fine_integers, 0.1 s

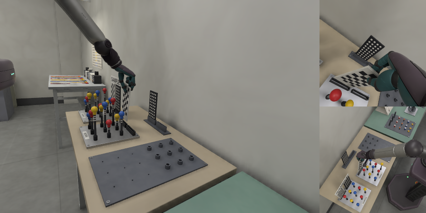R 557 290 1045, 3 0 -100, 99 16 3, 0, tips 15 40 125, 22 54 126, 7 55 125, -10 43 56, -22 42 51. Base. Camera 369 -553 1208, 40 87 -27, 91 -40 8
55652,29049,104474,20232,23710,347,19,1507,3952,12459,2199,5447,12575,725,5494,12486,-992,4280,5604,-2200,4202,5056,0,0,0

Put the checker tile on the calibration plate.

55687,29045,104549,20231,23716,354,0,1965,6649,11257,2006,4026,11968,512,4319,11907,-1003,4303,5602,-2133,4121,5085,-9,-15,0
